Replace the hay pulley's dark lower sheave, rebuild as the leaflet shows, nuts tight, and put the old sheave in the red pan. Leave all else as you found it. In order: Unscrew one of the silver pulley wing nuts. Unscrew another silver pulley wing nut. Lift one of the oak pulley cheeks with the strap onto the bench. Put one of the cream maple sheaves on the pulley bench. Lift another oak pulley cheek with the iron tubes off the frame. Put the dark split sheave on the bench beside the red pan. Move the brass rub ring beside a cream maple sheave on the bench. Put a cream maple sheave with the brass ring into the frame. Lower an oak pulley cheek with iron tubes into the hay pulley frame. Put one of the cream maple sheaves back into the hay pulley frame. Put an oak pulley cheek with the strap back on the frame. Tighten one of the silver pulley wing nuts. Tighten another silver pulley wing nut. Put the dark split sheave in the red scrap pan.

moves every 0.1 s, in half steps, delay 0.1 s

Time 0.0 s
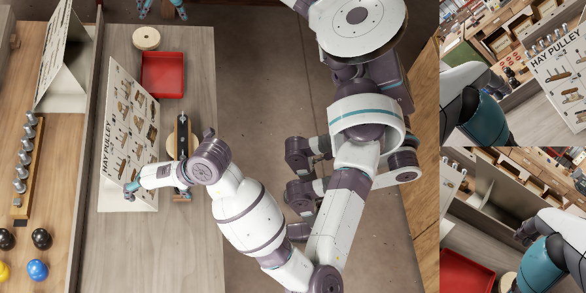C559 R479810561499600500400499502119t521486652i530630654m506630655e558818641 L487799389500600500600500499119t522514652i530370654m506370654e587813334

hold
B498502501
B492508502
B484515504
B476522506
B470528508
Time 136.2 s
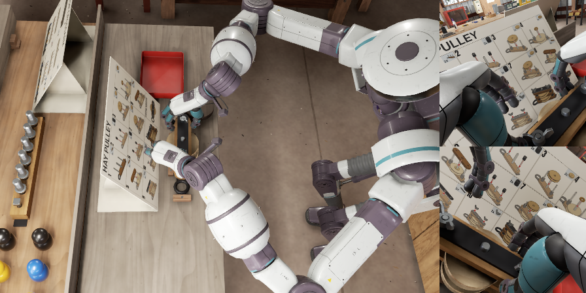C559 R500851479500600500400500497049t522526653i533596654m509596654e562828585 L490843440499594534592514464053t521480653i533407655m509407654e587840333

L488500513
L470500532e470496529
L471500550t501496499e463496536
L494500561t502496499
L524500553
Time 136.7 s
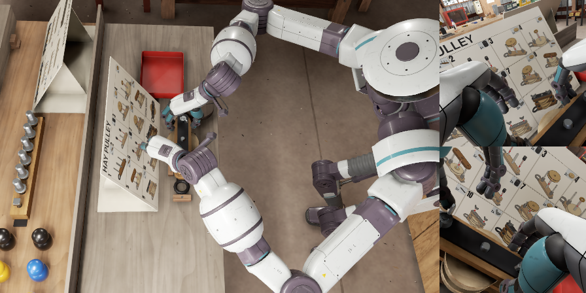C559 R500851479500600500400500497049t522526653i533596654m509596654e562828585 L486843447499594534592514464051t519478653i533407655m509407654e580840340

L548500537t503498500
L558500509t504499501
L556502479t504502501
L539504454t503504501
L513504440t500506501
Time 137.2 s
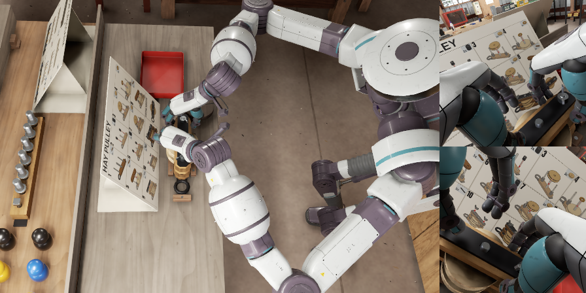C559 R500851479500600500400500497049t522526653i533596654m509596654e562828585 L498843450498594534592515464044t524471653i533407655m509407654e586841335

L482502444t498507501e523490473
L455502460e501488493
L450500483t496503500
L461500507
L472500520t496498499
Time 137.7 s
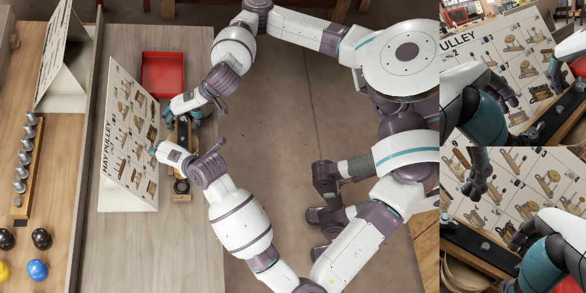C559 R500851479500600500400500497049t522526653i533596654m509596654e562828585 L491844441499594534592514464054t523481654i533407655m509407654e586840334

L479500525t497496499
L485500524t499494499
L491500527t500492500
L495500523t502490500
L498500514t504489500
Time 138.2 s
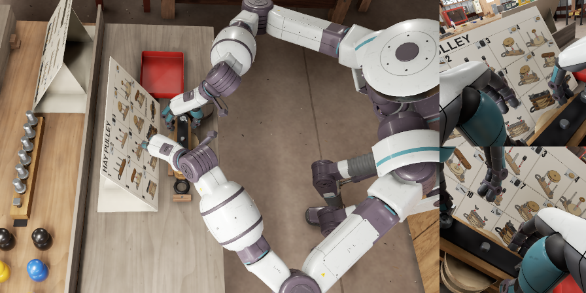C559 R500851479500600500400500498049t522526653i533596654m508596654e562828585 L487843446499594534592514464057t516484653i533407655m509407654e581840339

L500500508t507488500
Lt508487500
Lt509487499
Lt510487499
Lt511488499
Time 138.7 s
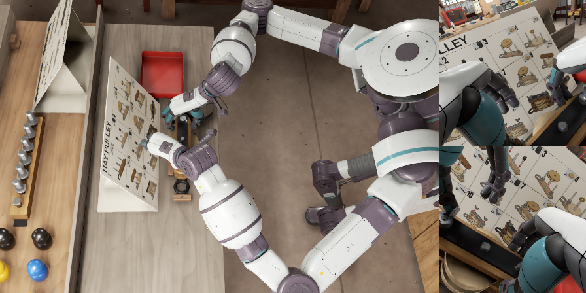C559 R500851479500600500400500498049t522526653i533596654m508596654e562828585 L487844447499594534592514463052t516479653i533407655m509407654e581840339

L500498500t511489499
L501498487t511490499
Rt501520496i499490499m500490498 L502494480t510492499
Rt499500500i500499500m500499500 L502486477
Rt500499500i500501500m500501500 L502478480t502500500
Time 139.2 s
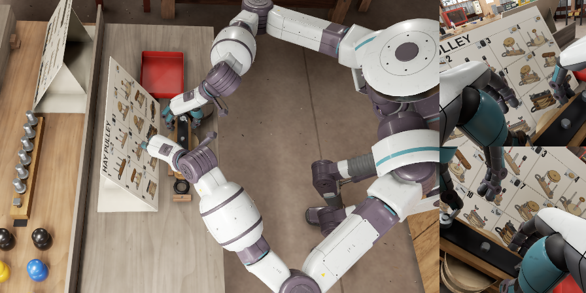C559 R500851479500600500400500498050t522526653i533596655m509597654e562828585 L487843444499594534592514463041t527468652i533407655m509407654e583840337

L503468489t496506501
Rt500500499i500501500m500501500 L504466493500498500500t493508501
Ri500501500 L511470488497496500500t494508501
R500490500t500496500i500505500m500504500 L526478473494490497500e515474476
R500472500t500488500i500508500m500509500 L545482449490484496500
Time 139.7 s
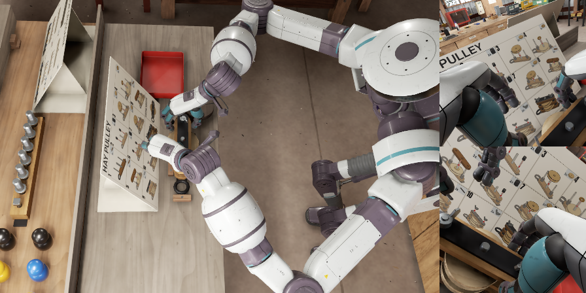C559 R500851479500600500400500497055t522523653i533599655m509599654e562828585 L489835440498594533593514466049t522476653i533407655m509407654e585835334

R502454504t500490500i500505500m500506500 L559484432486478495500t499501500
R506442511t500492500i500505500m500506500 L568486426483476495500
R512450528t500494500i500506500m500506500 L568486426483476495500
R520472549t500492500i500509500m500509500 L568484426484474493500
R526490569t500490500i500511500m500510500 L566484425483474492500
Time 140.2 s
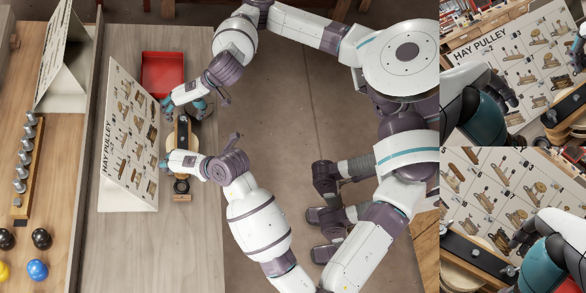C559 R502839483499600500400499497078t521511653i533609655m509610655e564822590 L505831420496598520599507486050t522477653i533407655m509407654e598827320

R533500581t500489500i500511500m500511500 L568484426483476492500e549460461
R534518583t500489500i500511500m500511500 L568484426481476493500
R533538578t500489500i500510499m500511500 L568484426481476493500
R527560567t500489500i500508499m500509500 L556488435484478493500
R521572556t500491499 L541492451489484495500
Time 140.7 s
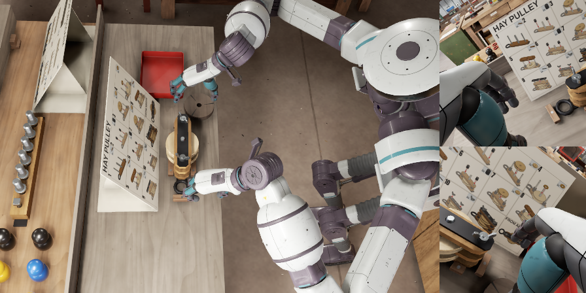C559 R511844505499600500400499497113t521494653i534627654m509627655e581824609 L524827400497600505600502509050t521477653i533407655m509407654e612818310

R517568543 L525496468491490495500
R512550531 L510498487
R508530518 L501500499
R502514507
hold
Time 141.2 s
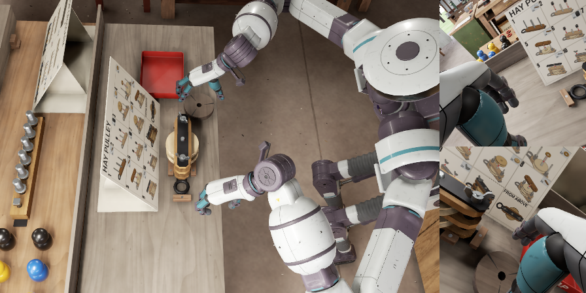C559 R514858514499600500400499497119t521486652i534630654m509630655e591828616 L529826394500600500599500515050t521477653i533407655m509407654e614817309

R500500500
hold
R500508500
R500522500
R500538500
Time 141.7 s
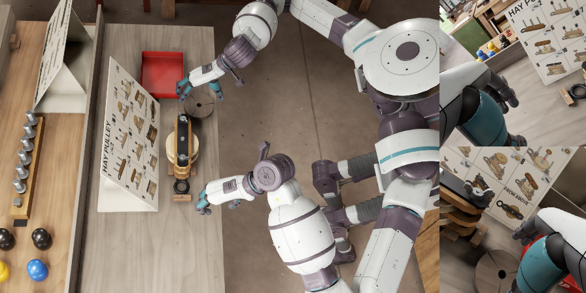C559 R514860514500600500400500497119t521486652i534630654m509630655e591829616 L529826394500600500599500515050t521477653i533407655m509407654e613817309

R500548500
R499546499
R500540500
R500528500
hold
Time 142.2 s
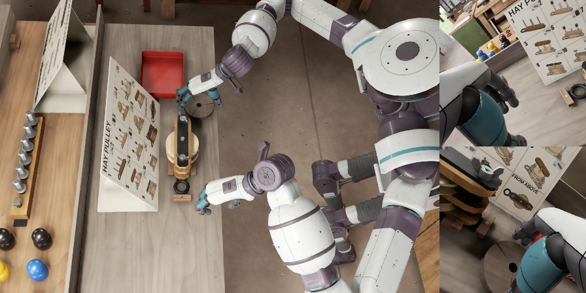C559 R514871514500600500400500497119t521486652i534630654m509630655e593833616 L529826394500600500599500515050t521477653i533407655m509407654e613817309

hold
hold
Rt500503501i500494501m500496500
Rt500506501i500490501m500493500
Rt500509501i500489501m500490500
Rt500510501i500490500m500489500
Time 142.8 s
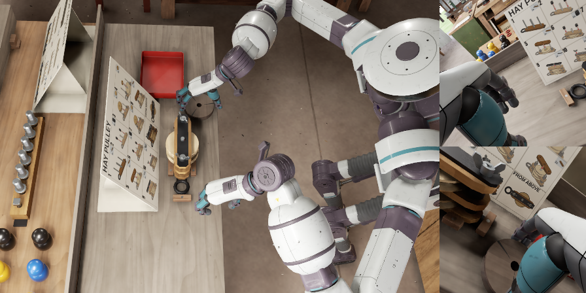C559 R514871514500600500400500497109t521493653i534621655m509624655e593833616 L529826394500600500599500515050t521477653i533407655m509407654e613817309

Rt500511500i500503500m500489500
Rt500501500i500503500m501500500
Rt500515502i499493501m500495500
Rt500530502i499482501m500486499
Rt501543500i499477501m499478499
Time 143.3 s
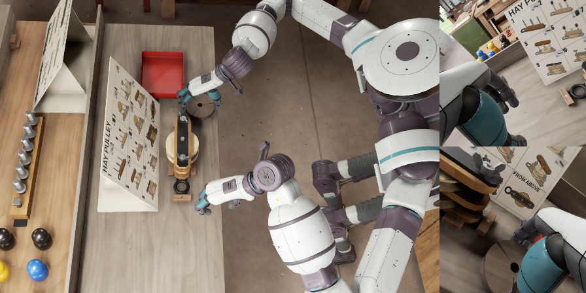C559 R514871514500600500400500497101t521498654i533618655m509620654e593833616 L529826394500600500599500515050t521477653i533407655m509407654e613817309

Rt502542499i499479501
Rt502543499i499479501m500478499
Rt502542498
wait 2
R500484500
R500464500
R496440504
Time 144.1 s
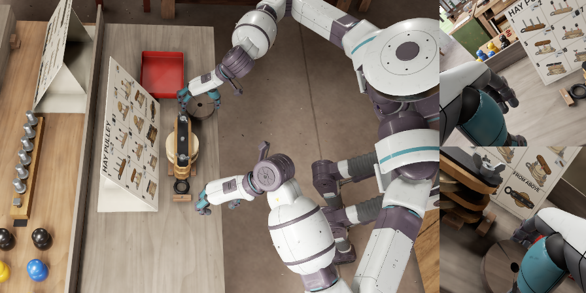C559 R514869514499600500400499497099t521499654i534618655m509619654e592832616 L529826394500600500599500515050t521477653i533407655m509407654e613817309

R492428512499502499500
R482442524499512499500
R471466539500522500500
R457482553500530500500
R449488565501536499500
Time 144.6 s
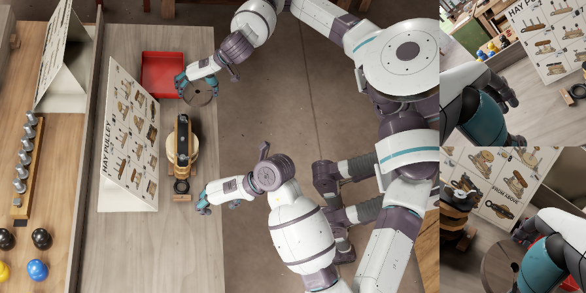C559 R509855520500600499400500509099t521499654i534618655m509619654e591827616 L529826394500600500599500515050t521477653i533407655m509407654e613817309

R445490566503538500500
R442488564501536501500
R436488558501536501500e480488489
R431490555501538501500
R428490550501538501500
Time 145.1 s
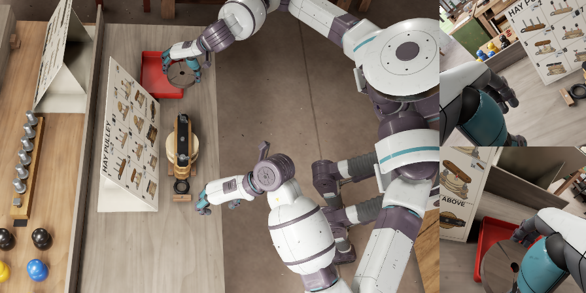C559 R493853538500600499410501543099t521499654i534618655m509619654e586825614 L529826394500600500599500515050t521477653i533407655m509407654e613817309

R429490546501534501500
R443494537504530501500
R458502526503524500500
R471516516501514501500
R483526509
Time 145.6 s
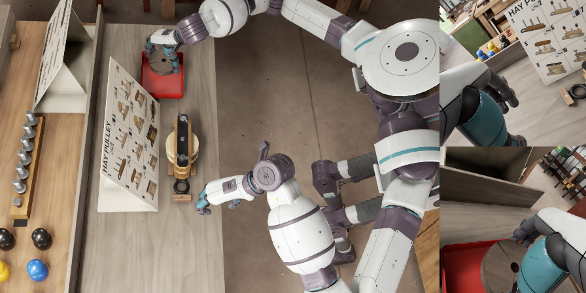C559 R477852548501600499425501566099t521499654i534618655m509619654e579825607 L529826394500600500599500515050t521477653i533407655m509407654e613817309

R493520504501502501500
hold
R500500500501500501500
hold
R501502499
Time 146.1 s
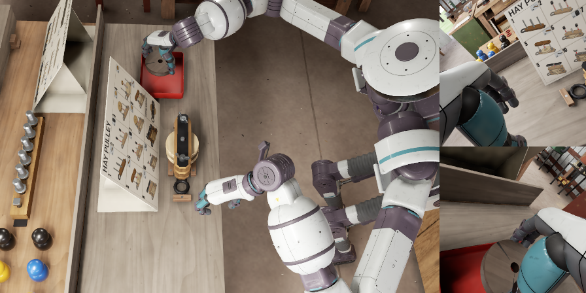C559 R476855549500600500426500567099t521499654i534618655m509619654e579826607 L529826394500600500599500515050t521477653i533407655m509407654e613817309

R504514496500502500500
R508528491500506500500
R508540491t503542499i498478501
R506546494500502500500
R503546497500502500500
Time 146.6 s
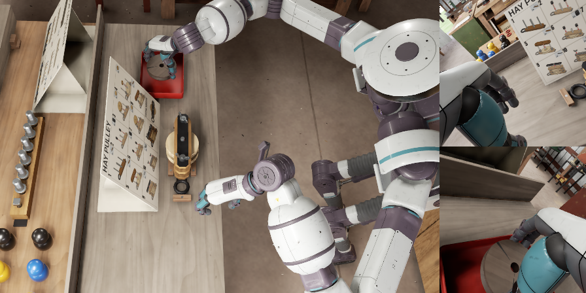C559 R477862547500600500428500569099t522499654i534617655m509619654e580829606 L529826394500600500599500515050t521477653i533407655m509407654e613817309

R501542499
R500530500
R500520500
R500508500
hold
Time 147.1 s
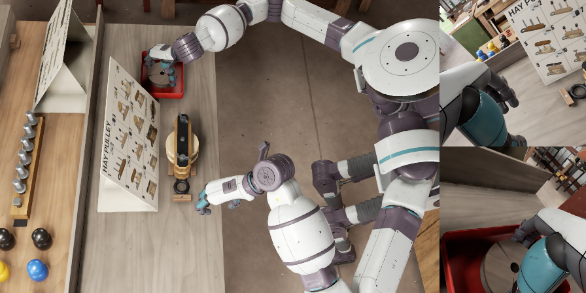C559 R477870547500600500428500570099t522499654i534617655m509619654e580832606 L529826394500600500599500515050t521477653i533407655m509407654e613817309

hold
R500504500t502532500i498484501m500483499
R500502500t500511501i499495501m500494500
Rt500499500i500501500m500501500
hold
Ri500501500m500501500
R500498500t500500501
R500480500t500498500i500503500m500503500
R501458499t500494499i500506500m500507500
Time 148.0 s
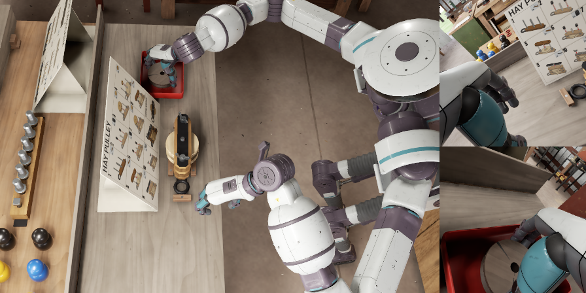C559 R477869547500600500428500570106t522495654i534621655m509622654e580831606 L529826394500600500599500515050t521477653i533407655m509407654e613817309

R506430500t500493498i500504500
R513412504500498500500t499495499i500504500m500504500
R531414511500486500500
R553430514500472500500
R568440518499466499500i499500500m500499500
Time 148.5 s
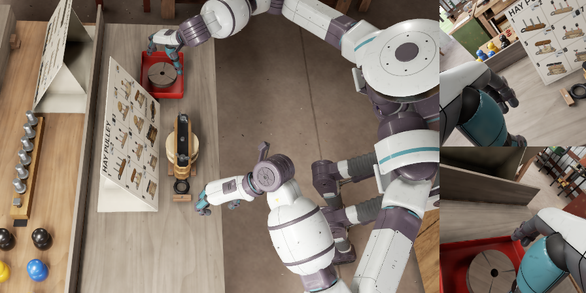C559 R484849549499600500421499562119t521488652i534627655m509628654e584823612 L528826394500600500599500515050t521477653i533407655m509407654e613817309

R574442521499464499500
R575444519499464499500
R577446518499464499500
R575446519499464499500
R577444521499464499500
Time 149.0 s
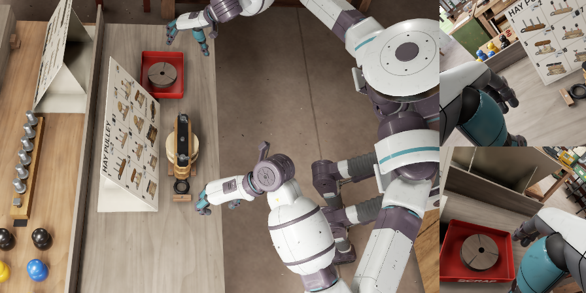C559 R505833554499600501405499532118t521489653i533627655m509627654e604815627 L529826394500600500599500515050t521477653i533407655m509407654e613817309

R577444521497466497500
R573448520497468497500
R557460516499472499500
R540472510499480499500
R520486505500490497500
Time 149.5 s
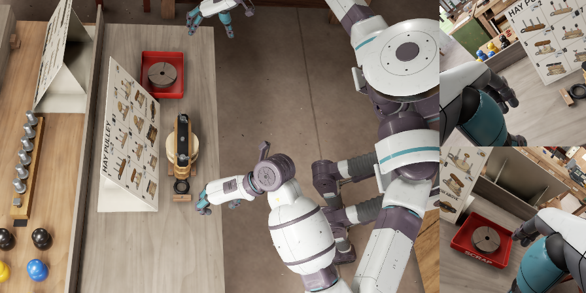C559 R522821558499600500400499505118t521489653i533627655m509627654e622809635 L529826394500600500599500515050t521477653i533407655m509407654e613817309

hold
R497502500499500499500
hold
hold
hold
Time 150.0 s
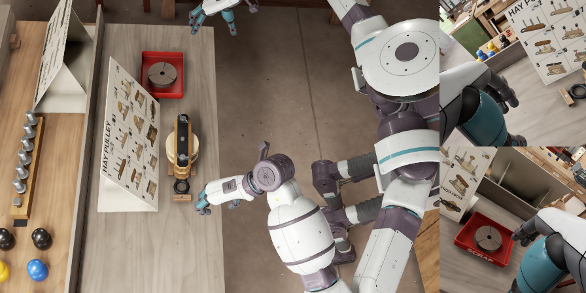C559 R523821558500600500400500504118t521489653i533627655m509627654e623808636 L529826394500600500599500515050t521477653i533407655m509407654e613817309

hold
R500500500
hold
hold
hold
